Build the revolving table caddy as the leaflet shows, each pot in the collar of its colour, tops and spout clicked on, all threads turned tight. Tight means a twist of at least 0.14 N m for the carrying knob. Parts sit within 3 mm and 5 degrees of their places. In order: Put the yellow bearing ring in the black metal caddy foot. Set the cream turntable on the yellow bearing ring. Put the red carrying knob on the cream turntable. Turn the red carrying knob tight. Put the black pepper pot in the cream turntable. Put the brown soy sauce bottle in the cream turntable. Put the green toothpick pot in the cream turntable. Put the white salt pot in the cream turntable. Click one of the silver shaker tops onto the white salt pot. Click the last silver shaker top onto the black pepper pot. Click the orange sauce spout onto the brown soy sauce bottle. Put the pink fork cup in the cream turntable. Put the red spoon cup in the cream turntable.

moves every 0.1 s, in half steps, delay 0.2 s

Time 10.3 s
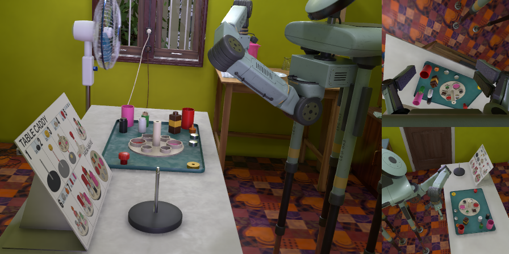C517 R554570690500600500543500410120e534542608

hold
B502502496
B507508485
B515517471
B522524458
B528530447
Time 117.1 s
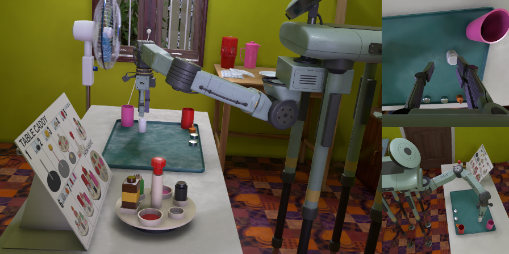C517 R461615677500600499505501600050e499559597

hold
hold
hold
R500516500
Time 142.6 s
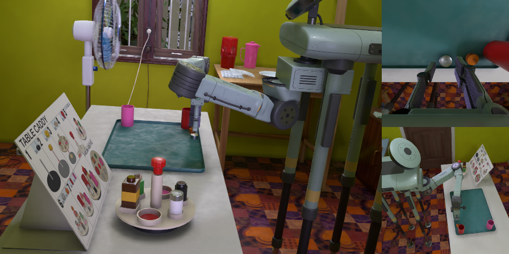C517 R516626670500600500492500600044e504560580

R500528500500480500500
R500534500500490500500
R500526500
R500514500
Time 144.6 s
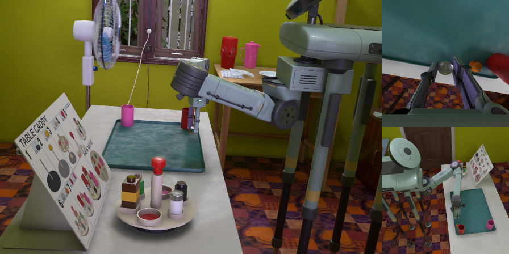C517 R515623663499600501480499598033e508559572

R489486390498532499500
R489490390498532499500
R490490389498532499500e575546405
R490488389498532499500e583544414
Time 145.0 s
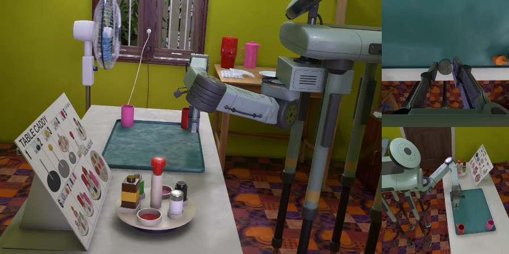C517 R513619640499600501503499600033e522565549

R490490393498530499500e598512426
R491490391498532499500e615490432
R491488391498532499500e614488444
R489490392498530499500e611490456
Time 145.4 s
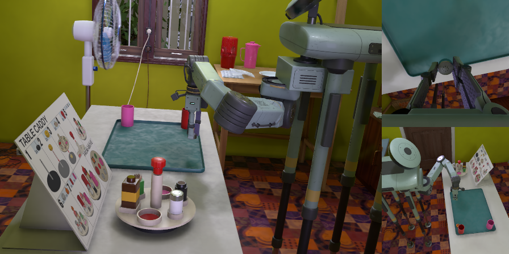C517 R511616612500600501530499595033e544570532

R489490392498530499500e611482466
R490488393497532501500e601490476
R490488393497532501500e593492483
R489490392500530500500e585488491
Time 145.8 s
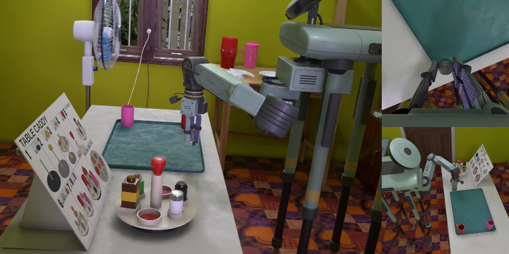C517 R510613589500600500552500585033e569568524

R489490390500530500500e578480500
R489488392497532501500e559494499
R488488394497532501500e548494502
R488490394498532499500e541488504
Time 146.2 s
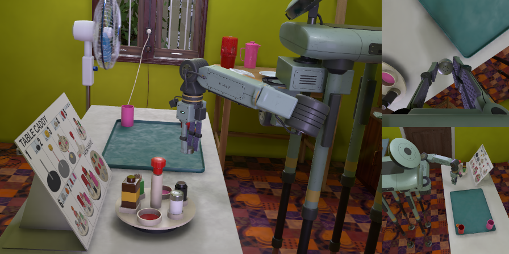C517 R508611568500600501569499573033e586566523

R489488390498532499500e531494502
R489488390497532501500e525484507
R489488390497532501500e517486506
R489488392497532501500e504502499
